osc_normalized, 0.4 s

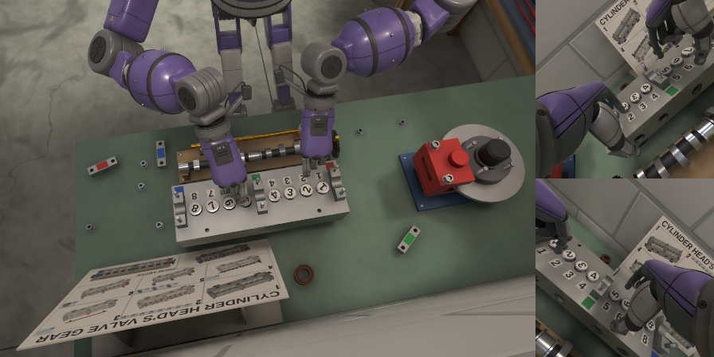R 564 -148 146, 2 0 -100, 99 17 1, 43, tips 15 9 124, 15 90 125, 6 43 74, -10 40 66. L 530 17 135, 1 0 -100, -99 17 -1, 45, tips 15 -4 125, 15 -84 125, 6 -44 74, -10 -41 66. Base. Camera 842 -148 868, -35 9 -93, 18 98 3

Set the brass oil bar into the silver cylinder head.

[-0.210, -0.111, -0.056, 0.001, -0.023, -0.055, 0.62, 0.000, 0.069, 0.000, 0.000, -0.106, 0.001, 0.000, 0.000, 0.000, 0.000, 0.000, 0.000, -0.163, 0.048, -0.043, 0.001, -0.019, 0.053, 0.48, 0.001, -0.082, 0.000, 0.000, 0.068, 0.000, 0.000, 0.000, 0.000, 0.000, 0.000, 0.000, 0.000, 0.000, 0.000]
